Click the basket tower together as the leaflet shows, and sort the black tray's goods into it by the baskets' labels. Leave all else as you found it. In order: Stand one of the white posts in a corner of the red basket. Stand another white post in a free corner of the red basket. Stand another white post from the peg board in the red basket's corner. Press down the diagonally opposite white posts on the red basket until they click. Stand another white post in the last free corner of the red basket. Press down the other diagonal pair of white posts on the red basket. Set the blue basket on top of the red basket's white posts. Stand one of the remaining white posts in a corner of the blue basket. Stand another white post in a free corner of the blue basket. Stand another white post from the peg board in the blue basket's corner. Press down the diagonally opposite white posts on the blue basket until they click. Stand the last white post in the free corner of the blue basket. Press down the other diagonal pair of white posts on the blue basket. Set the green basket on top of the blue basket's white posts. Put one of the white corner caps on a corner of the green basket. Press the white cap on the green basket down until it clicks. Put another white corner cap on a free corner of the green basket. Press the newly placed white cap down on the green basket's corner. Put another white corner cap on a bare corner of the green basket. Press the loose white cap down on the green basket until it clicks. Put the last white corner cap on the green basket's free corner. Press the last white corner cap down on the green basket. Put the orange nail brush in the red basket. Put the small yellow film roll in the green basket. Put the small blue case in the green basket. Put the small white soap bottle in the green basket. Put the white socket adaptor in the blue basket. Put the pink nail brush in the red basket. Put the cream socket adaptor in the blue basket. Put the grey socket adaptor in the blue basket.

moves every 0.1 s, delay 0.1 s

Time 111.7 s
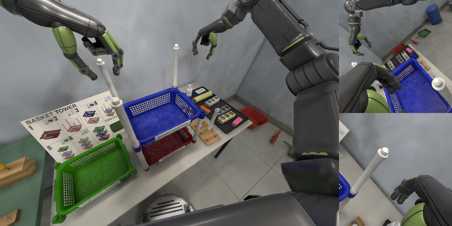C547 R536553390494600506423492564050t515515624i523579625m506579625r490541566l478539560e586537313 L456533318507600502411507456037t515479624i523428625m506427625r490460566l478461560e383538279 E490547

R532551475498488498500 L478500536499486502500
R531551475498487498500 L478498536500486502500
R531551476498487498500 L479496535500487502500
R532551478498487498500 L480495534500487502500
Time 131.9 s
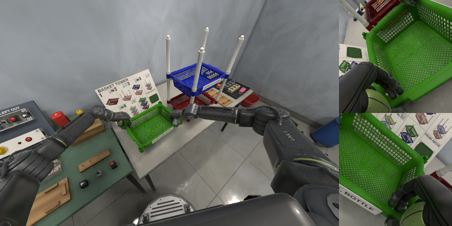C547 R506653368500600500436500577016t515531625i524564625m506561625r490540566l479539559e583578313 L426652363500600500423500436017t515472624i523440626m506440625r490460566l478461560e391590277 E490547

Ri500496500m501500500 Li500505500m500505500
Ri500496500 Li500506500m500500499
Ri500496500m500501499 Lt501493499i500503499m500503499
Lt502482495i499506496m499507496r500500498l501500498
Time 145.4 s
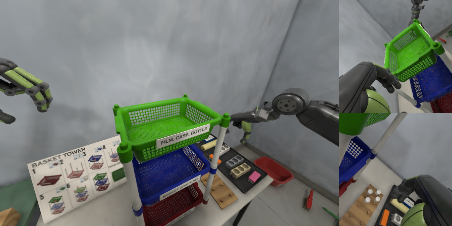C526 R567579353501600505450496587057t515511624i524583625m506583625r490540566l478539560e621556272 L419524305520596518419526447041t515481625i523426626m506425625r490460566l479461559e368549259 E494526

R511556514498499500500 L475495470500498497500e491504473
R512553514498499501500 L478495474500498497500
R514546513498499501500 L481495478500499497500
R513535511e498505505 L485496482500499498500
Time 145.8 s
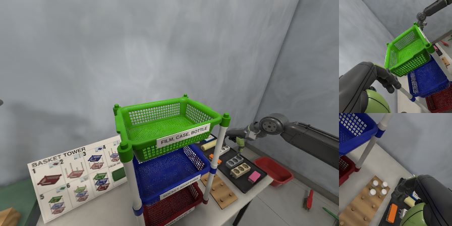C526 R573604359500600501449499586057t515511624i524583625m506583625r490540566l478539560e621561272 L408522293524595519422530445041t515481625i523426626m506425625r490460566l479461559e363551247 E494526

R508518506 L492498489
hold
hold
hold
R500499499
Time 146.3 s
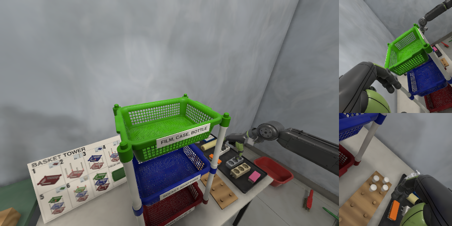C526 R576611362500600501449500586057t515511624i524583625m506583625r490540566l478539560e621563273 L405521289525595519423531444041t515481625i523426626m506425625r490460566l479461559e362552243 E494526

hold
R499499498
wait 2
Li500500499
Lt507497500i501495500m501499500
Lt531483497i502479499m501488502r500501508l500500501
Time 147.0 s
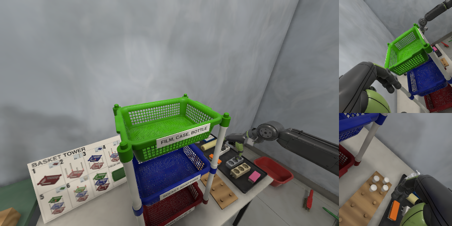C526 R575611361500600501449500586057t515511624i524583625m506583625r490540566l478539560e621563273 L405521289525595519423531444041t515481625i523426626m506425625r490460566l479461559e362552243 E494526

Lt549461484i503450488m500457500r498489537l499499519
Lt546443467i502443476m499436487r493445553l492475542
Lt518436456i501459477m498445481r493401526l483432534
Lt489448463i500480484m498463476r495411498l482419505
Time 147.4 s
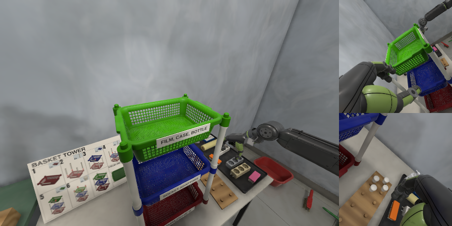C526 R575611361500600501449500586057t515511624i524583625m506583625r490540566l478539560e621563273 L405521289525595519423531444051t564447611i526379616m506384626r488449604l478459581e362552243 E494526

Lt486472480i500491492m499489491l489449490
Lt493492494i499499500r500488491
Lt498508506i493524519m499522514r500505504l500499499
Lt493523512i490558529m499573515r502551517l501518509
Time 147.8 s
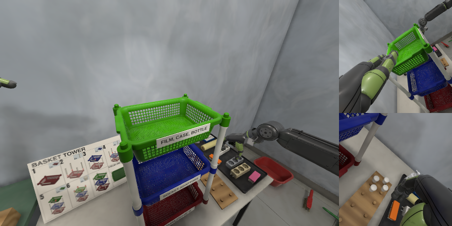C526 R575611361500600501449500586057t515511624i524583625m506583625r490540566l478539560e621563273 L405521289525595519423531444028t559398575i526358599m505351607r483361603l461384592e362552243 E494526

Lt482536511i492581521m501598480r506590495l510559506
Lt470545500i498569506m503577454r507585457l516574478
Lt472536493i501539497m502533454r503547448l513554459
Lt481523494m501506479l508519463
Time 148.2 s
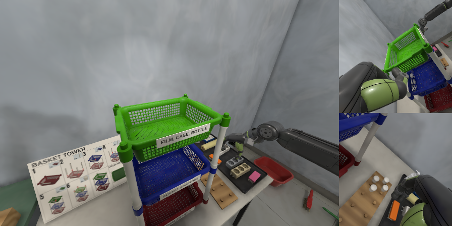C526 R575611361500600501449500586057t515511624i524583625m506583625r490540566l478539560e621563273 L405521289525595519423531444000t541432587i516437628m505451596r489449600l469442597e362552243 E494526

Lt492509498i500504499m500501494l503502484
Lt497502499i500504499r500500497l501500495
Lt498502499i500502499 B502496506
B508485520
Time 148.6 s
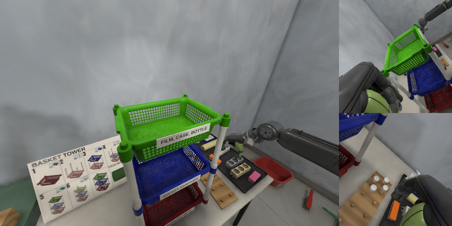C526 R575611361500600501449500586057t515511624i524583625m506583625r490540566l478539560e621563273 L405521289525595519423531444000t523454581i517451625m506456575r490460567l477462560e362552243 E494526

B516472538
B522462551
R507504504 B526457558
B526457559
